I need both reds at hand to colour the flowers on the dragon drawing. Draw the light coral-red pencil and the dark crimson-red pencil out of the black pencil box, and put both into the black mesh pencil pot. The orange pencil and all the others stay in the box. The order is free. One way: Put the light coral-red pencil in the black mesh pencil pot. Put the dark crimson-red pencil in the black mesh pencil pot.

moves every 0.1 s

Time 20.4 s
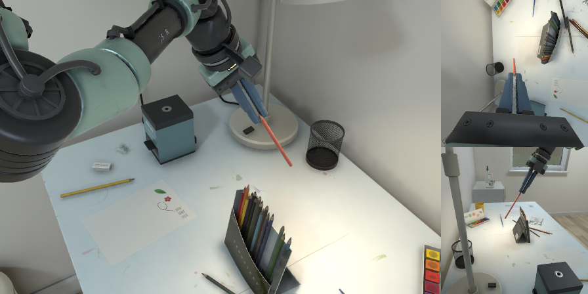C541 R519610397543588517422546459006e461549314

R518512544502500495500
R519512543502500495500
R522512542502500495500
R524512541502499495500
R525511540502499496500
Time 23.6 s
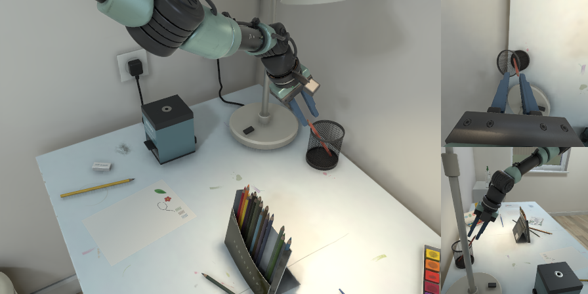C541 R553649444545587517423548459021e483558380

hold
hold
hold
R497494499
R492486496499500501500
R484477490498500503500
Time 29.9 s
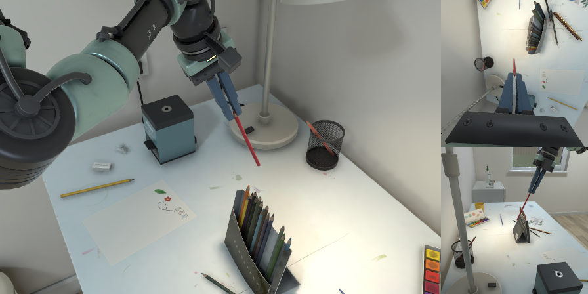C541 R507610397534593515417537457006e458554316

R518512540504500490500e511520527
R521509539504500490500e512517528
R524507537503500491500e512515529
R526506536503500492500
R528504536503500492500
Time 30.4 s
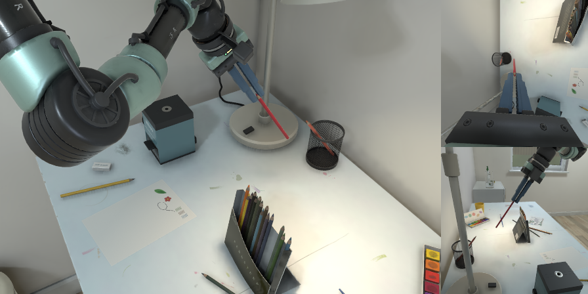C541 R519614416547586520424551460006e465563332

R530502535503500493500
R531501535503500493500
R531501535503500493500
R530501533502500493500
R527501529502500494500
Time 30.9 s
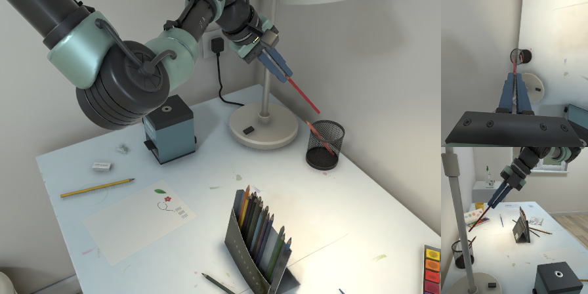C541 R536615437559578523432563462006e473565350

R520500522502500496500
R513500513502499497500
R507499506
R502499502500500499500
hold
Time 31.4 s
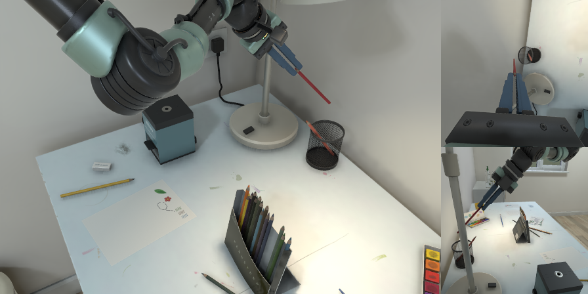C541 R541615443561575525434566463006e476564356

hold
hold
hold
R501506499
R501513499
R501523501499501501500
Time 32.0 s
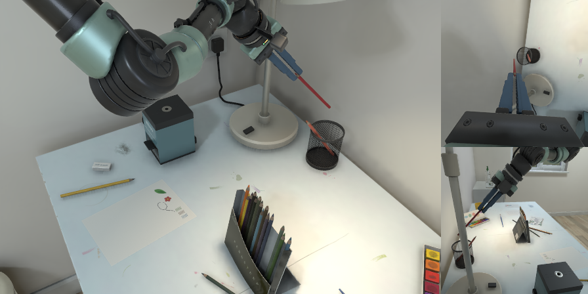C541 R541619442561575524434566463006e476565356

R503532502498501503500
R509537504497500506500
R515538506496499508500
R518537507496500510500
R517535507496500510500
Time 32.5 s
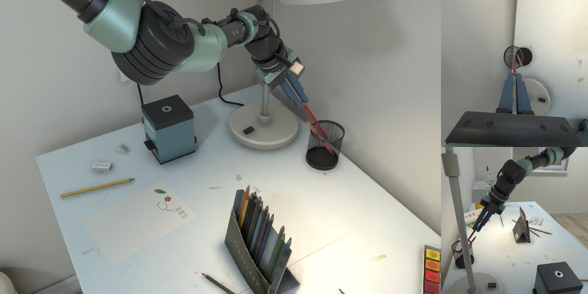C541 R548640445550585518425553460006e480562370

R514529506497500508500
R512522505498500506500
R509515503499500504500
R505509501499500503500
R502505500
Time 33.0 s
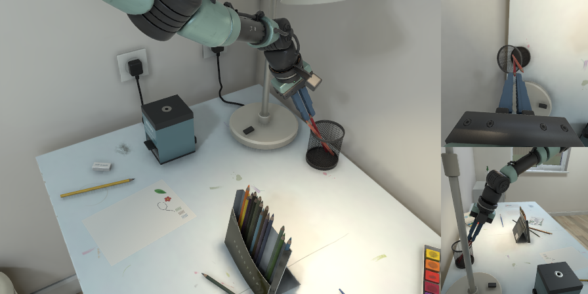C541 R553650447542589516421544458006e482556388

hold
hold
hold
R500500499500500500516
hold
hold
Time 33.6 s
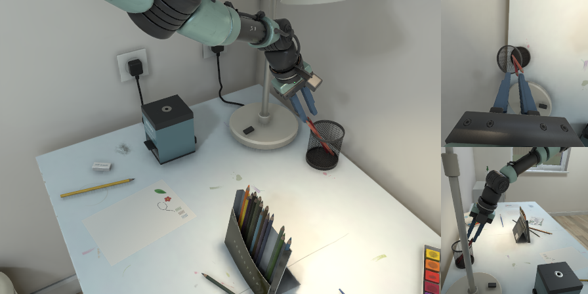C541 R553650447542589516421544458022e482556389

hold
hold
hold
R498495499
R495489498500500500538
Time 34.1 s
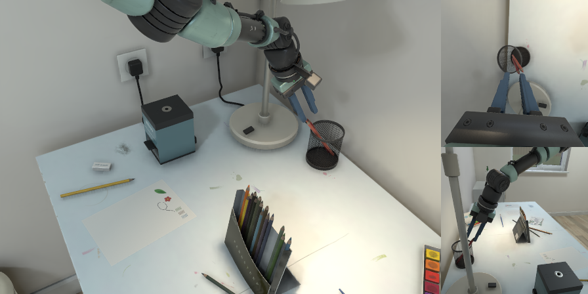C541 R553648447542589516421544458022e482556387

R490480496
R486471494e505504464
R484466493
R485467494
R488477496
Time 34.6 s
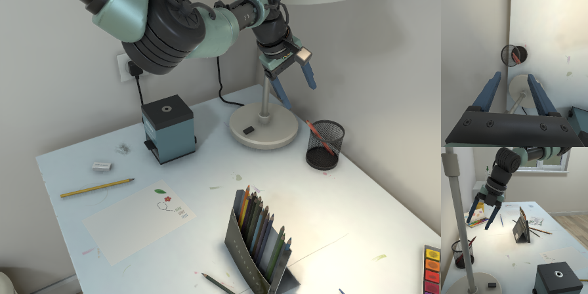C541 R545632444542589516421545458060e483558370

R493486498
R497494499
R499498500
hold
hold
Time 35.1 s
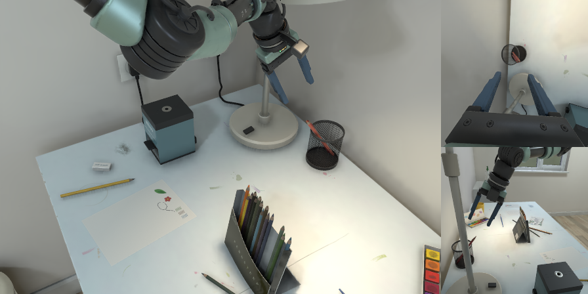C541 R544630443542589516421544458060e483559367

hold
hold
hold
hold
hold
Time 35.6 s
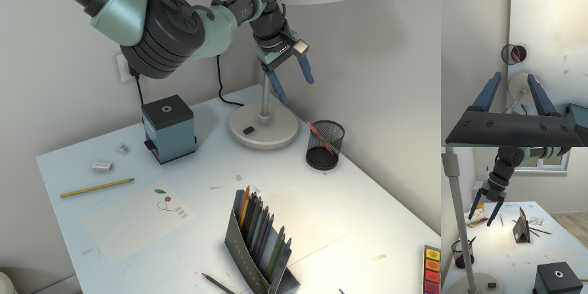C541 R544630443542589516421544458060e483559367

hold
hold
hold
hold
hold
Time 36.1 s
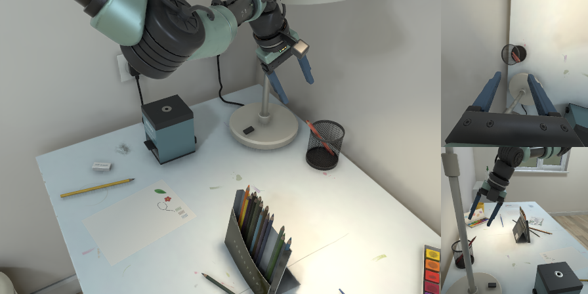C541 R544630443542589516421544458060e483559367

done
